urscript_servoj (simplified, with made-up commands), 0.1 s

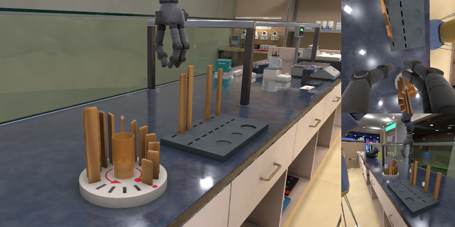R joints 133 19 -123 104 -62 38 12, 719 -29 303, -5 3 -100, -94 33 5, 22, tips 0 -23 176, 15 21 178, -15 21 178. Torso joints 615. Base. Camera 222 863 423, 46 -84 -28, -87 -49 2
servoj([2.3249, 0.3303, -2.1383, 1.8192, -1.0901, 0.6605, 0.2089])
rq_move(219)
set_thumb([0.000, -0.023, 0.176])
set_index([0.015, 0.021, 0.178])
set_middle([-0.015, 0.021, 0.178])
set_torso([0.615])
set_base([0.000, 0.000, 0.0000])

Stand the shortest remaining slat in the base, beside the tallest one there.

servoj([2.3591, 0.3964, -2.1814, 1.8542, -1.1108, 0.6573, 0.1177])
set_torso([0.614])
set_base([0.000, 0.000, 0.0001])
